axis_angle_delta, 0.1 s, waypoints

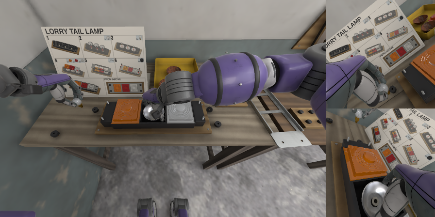R 429 42 34, 0 0 -100, 72 69 0, 62, tips 14 -7 124, 15 94 127, 6 45 63, -10 43 56. L 418 311 118, 0 0 -100, -100 4 0, 15, tips 16 -33 124, 25 -62 125, 6 -63 125, -10 -43 56. Base. Head 0 54. Camera 155 0 435, 58 0 -81, 0 -100 0

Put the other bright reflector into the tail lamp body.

right position: 0.0 0.0 4.6; gripper: 5.9; thumb: 0.1 0.1 0.0; index: 0.0 -0.2 0.0; middle: 0.0 0.0 0.0; ring: 0.0 -0.1 0.0
left position: 0.0 0.0 0.0; rotation: -0.91 -0.04 -0.41 0.4; gripper: 0.1; thumb: 0.4 -3.1 -1.5; index: -0.4 2.0 -0.9; middle: 0.0 1.2 -0.5; ring: 0.0 0.0 0.0
base: 0.0 -0.1 0.0
head: 0.0 -0.2
